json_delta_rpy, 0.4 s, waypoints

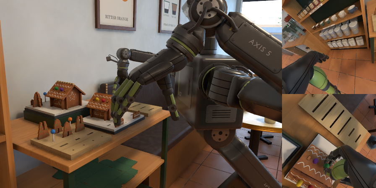R 342 -441 938, 43 52 -74, -46 -58 -67, 10, tips 15 33 125, 25 57 126, 6 58 125, -10 41 59, -21 40 53. L 305 399 1085, 0 0 -100, -100 0 0, 96, tips 15 12 123, 21 -106 124, 4 -106 125, -13 -107 122, -28 -104 102. Base. Camera 382 860 1236, -14 -97 -22, -99 13 2

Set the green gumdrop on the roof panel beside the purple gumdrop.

{"right": {"position": {"x": 4.3, "y": 5.5, "z": -7.4}, "grip": 0.00, "thumb": {"thumb_x": 1.2, "thumb_y": 7.5, "thumb_z": -1.9}, "index": {"index_x": -1.3, "index_y": -5.2, "index_z": -1.6}, "middle": {"middle_x": -0.1, "middle_y": -1.4, "middle_z": -0.5}, "ring": {"ring_x": -0.1, "ring_y": 0.1, "ring_z": -0.1}, "little": {"little_x": 0.3, "little_y": 0.0, "little_z": -0.1}}, "left": {"position": {"x": -0.1, "y": 0.0, "z": 0.0}, "rotation": {"roll": 0.0, "pitch": 0.1, "yaw": 0.0}}, "base": {"forward": 0.2, "left": -0.1, "turn_left": 0.0}}
